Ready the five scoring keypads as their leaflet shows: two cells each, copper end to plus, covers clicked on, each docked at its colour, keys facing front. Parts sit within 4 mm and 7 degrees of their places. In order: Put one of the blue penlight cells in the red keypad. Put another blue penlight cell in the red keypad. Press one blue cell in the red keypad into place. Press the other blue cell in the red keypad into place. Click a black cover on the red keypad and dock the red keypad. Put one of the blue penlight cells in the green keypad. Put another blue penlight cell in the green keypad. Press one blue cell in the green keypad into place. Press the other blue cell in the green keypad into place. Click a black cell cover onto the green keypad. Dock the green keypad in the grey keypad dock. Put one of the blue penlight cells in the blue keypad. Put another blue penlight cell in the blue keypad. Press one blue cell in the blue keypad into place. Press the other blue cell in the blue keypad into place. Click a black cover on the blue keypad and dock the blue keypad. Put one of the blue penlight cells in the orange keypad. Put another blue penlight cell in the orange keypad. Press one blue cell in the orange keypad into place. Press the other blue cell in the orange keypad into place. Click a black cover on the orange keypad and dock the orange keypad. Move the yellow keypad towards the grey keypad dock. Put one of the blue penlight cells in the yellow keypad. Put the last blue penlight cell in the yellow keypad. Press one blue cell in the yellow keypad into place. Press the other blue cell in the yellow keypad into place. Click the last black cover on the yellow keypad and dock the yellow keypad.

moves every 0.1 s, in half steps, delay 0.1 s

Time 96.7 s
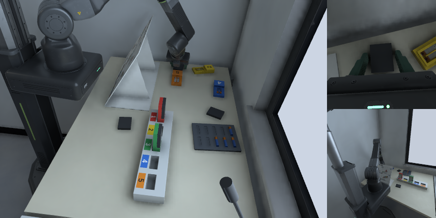C539 R530665541516581557596500473061e493527504

R498498500500498500460
R498500500500498500460
R498500498500500500460
R498498498
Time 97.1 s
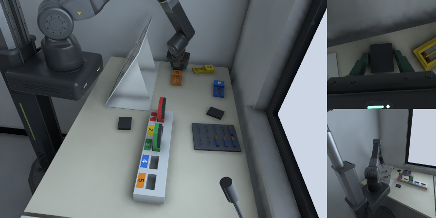C539 R530665541515581557596500474061e493527504

R498496498500500500460
R498498500500500500490
R498492500500500500490
R498480498500500500490
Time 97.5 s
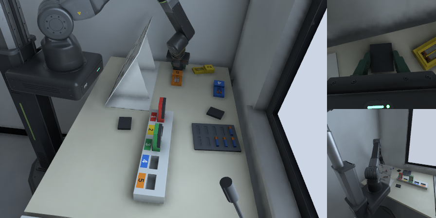C539 R530665541515581557596500473049e493527504

R501464494
R509450487
R521446470500498500500
R539450446
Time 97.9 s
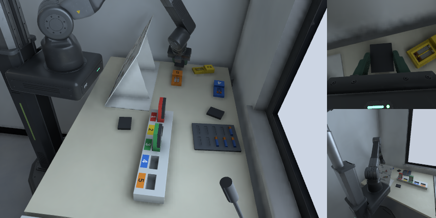C539 R531657539515581557596500474049e490521503

R557462424500496500500
R568476411500496500500
R571488405500496500500
R573496403500496500500
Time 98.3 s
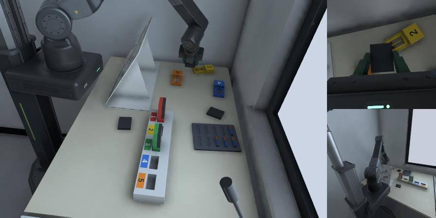C539 R544650523513581557597501476049e491519492

R573498403
R573498403500496498500
R571498405500496498500
R568502411500496500500
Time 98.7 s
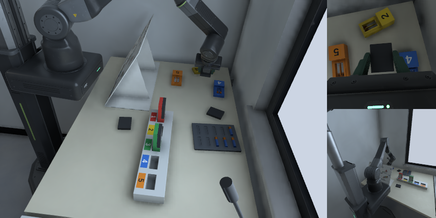C539 R560650502512581558598500480049e497525479

R557508424
R544518440500498498500
R530524459500498498500
R516524478
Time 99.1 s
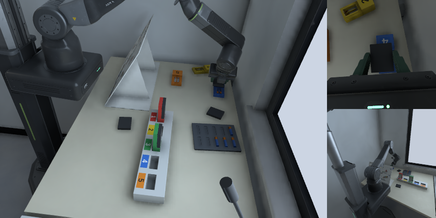C539 R572653487510581558598500482049e502535469

R505518491
R500508498
hold
hold
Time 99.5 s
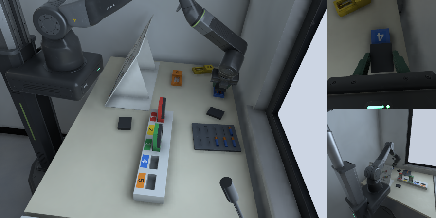C539 R573656485510581558598500482049e504540467

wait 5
R498506500
R498514500
R498518500
R500518500
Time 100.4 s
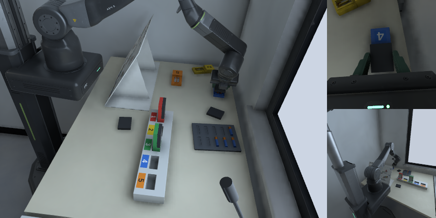C539 R573658485510581558598500482049e505541468

R498516500
R498514502
R500512502
R500512502
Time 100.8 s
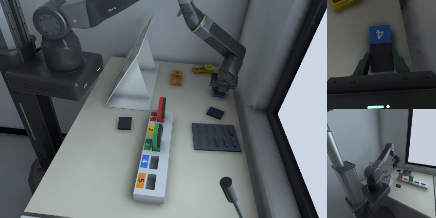C539 R573661486510581558598500482049e506544468

R498512502498500500500
hold
R498508502
R498500500
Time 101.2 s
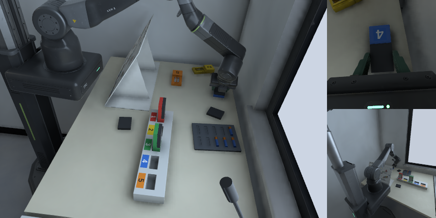C539 R574661486510581558598500482049e506544468

R498490500
R498478500
R498468500
R496468500
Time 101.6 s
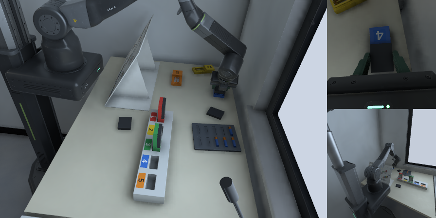C539 R574659486510581557598500482049e506542468

R498480500
hold
hold
hold
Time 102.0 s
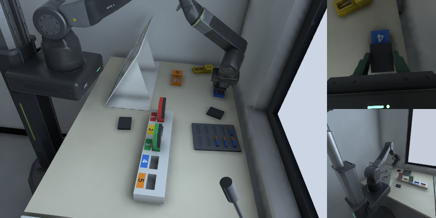C539 R574656486510581557598500482049e504539468

R496508498
R496516496
R498520498502500500500
R500520500
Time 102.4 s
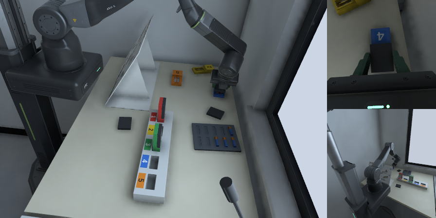C539 R573658485510581557598500482049e505541468

R498518500
R498514502
R500512502
R498516504
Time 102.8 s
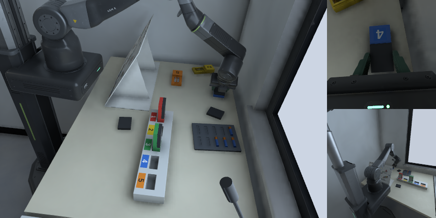C539 R573661486510581558598500482049e506544468

R498518504
hold
R500508502
R498500500
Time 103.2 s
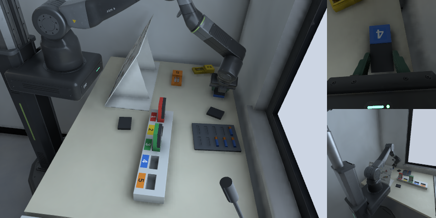C539 R573662486510581558598500482049e506545467

R498488500
R498476500
R498466500
R498468500
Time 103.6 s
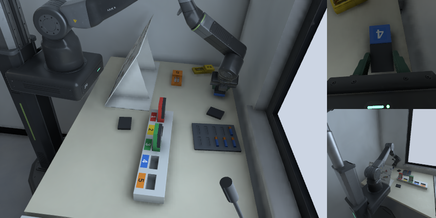C539 R574659486510581558598500482049e506543468

R498480500
hold
hold
hold
R491484493499504508500
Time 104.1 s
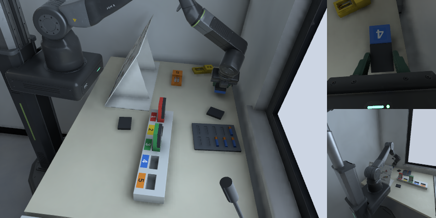C539 R574656486510581558598500482049e504540468

R482470482498508516500
R468466461498512524500
R454474440497516532500
R440480419494518539500
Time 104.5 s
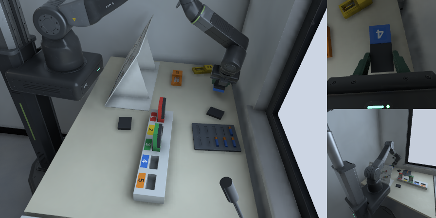C539 R570651482505583556597511477049e503536466

R431486408490520543500
R424486401488522545500
R424486399486524546500
R424486399484524544500
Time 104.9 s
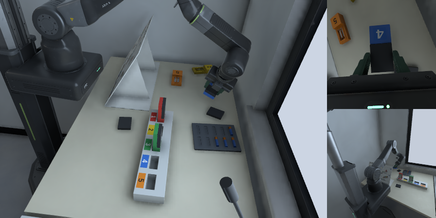C539 R557648463487585552585536461049e500534458

R424486399482522544500
R424486397480522542500
R424486397478522542500
R426484397474522543500
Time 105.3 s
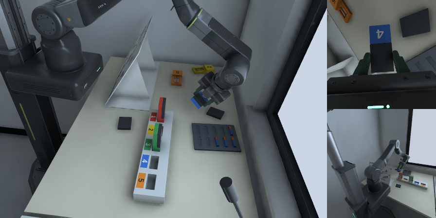C539 R541645441469584545562553442049e498533448

R430482396472522541500
R434480394472522539500
R439478391469520537500
R447476388467520537500
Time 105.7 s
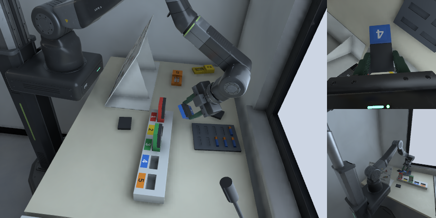C539 R526641419451580535534555423049e496535438

R457474386465520535500
R467472383465518533500
R473470384463516534500
R464476393461516532500
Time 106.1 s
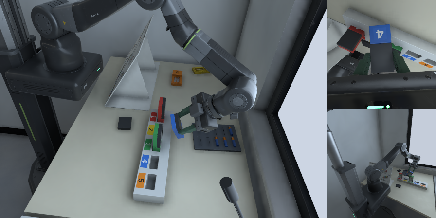C539 R517636394436573525509539408049e495542428

R451486408461514530500
R440500439466512525500
R439510470470508519500
R451510491477506514500
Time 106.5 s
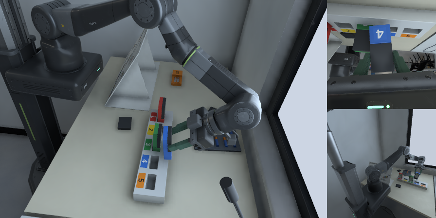C539 R508633375424563515492514401049e493550420

R466508499485504509500
R482506502
hold
hold
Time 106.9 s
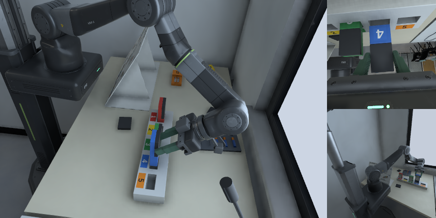C539 R500635373420559510489501401049e492548420

hold
R498498502498500500500
hold
R500504504
R500512504
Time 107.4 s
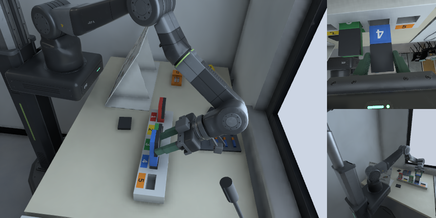C539 R500635373420559509489500401049e492548420

R498516502
R498514502
R498520502
R500526502
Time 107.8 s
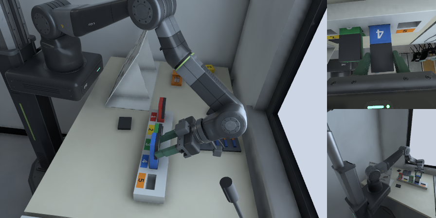C539 R500639373420559509489500401049e493550419

R498526502
R498522502
R498516502
R498510502
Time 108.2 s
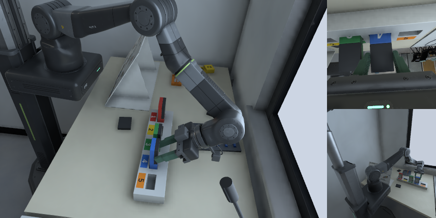C539 R500645373420559509489500401049e494554419

R498504502
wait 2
R498498502500500500510
R498498502500500500509
hold
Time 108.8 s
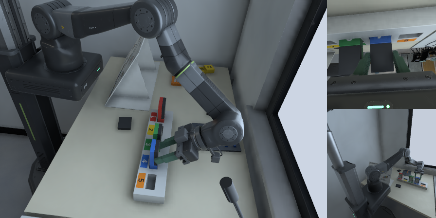C539 R500646373420559509489500401049e494556419

hold
hold
hold
R504492502500500498500
R514478501499500494500
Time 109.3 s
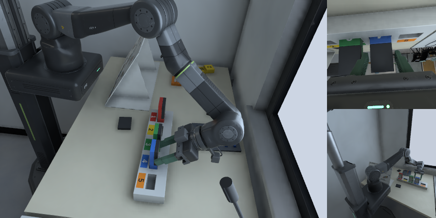C539 R500646373420559509489500401058e494556419

R524464500499500488500
R530456499496500482500
R526462498496500482500
R512480501
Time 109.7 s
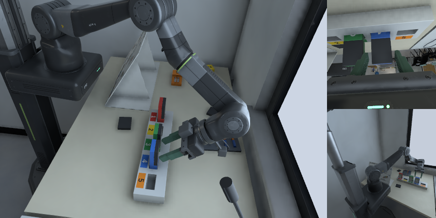C539 R505640373425565509489500401058e493550420

hold
hold
hold
hold
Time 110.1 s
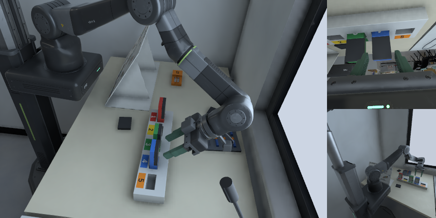C539 R507637373427568508489500401058e493547421

hold
R498498504
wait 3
R505490506493506495462
R513482511485514491500
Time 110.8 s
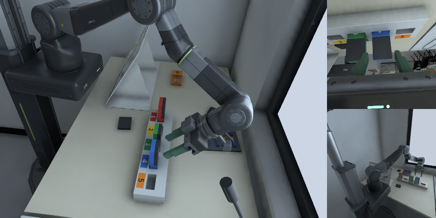C539 R507637373427568508489500401058e493547421

R528486523477522486500
R543504534472530481500
R558516543468538477500
R569526548466544475500
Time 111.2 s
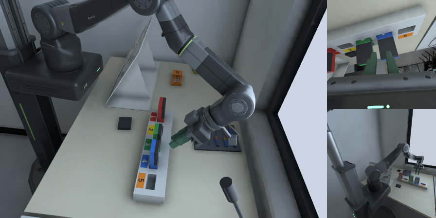C539 R513636377436576508473487405020e492542424

R573530551465546473500
R573532551467548471500
R571532550471552471500
R571530550475554470500
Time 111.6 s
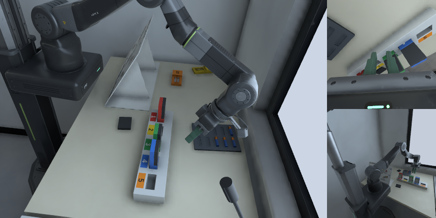C539 R528643387454588505440473425020e494539431

R573530549477554470500
R573530549479554470500
R569532548483554469500
R562534542487554469500
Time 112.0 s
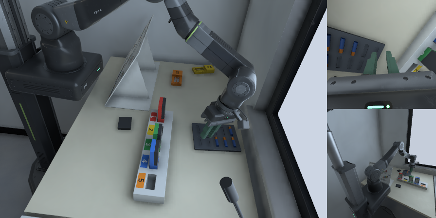C539 R544650397475597503411479460020e497537438

R547536532491546473500
R532534521494538478500
R517528510496528484500
R507520505499520488500
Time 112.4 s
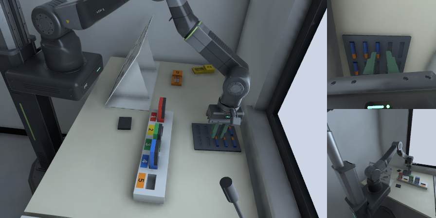C539 R555657404495600501400495494020e498538442

R500510502499510494500
hold
hold
hold
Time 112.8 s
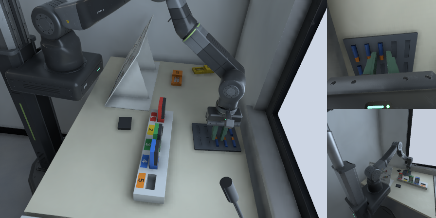C539 R556660405500600500400500503020e499538442

R500508500
R500516498
R498520498
R498514500
R498506502
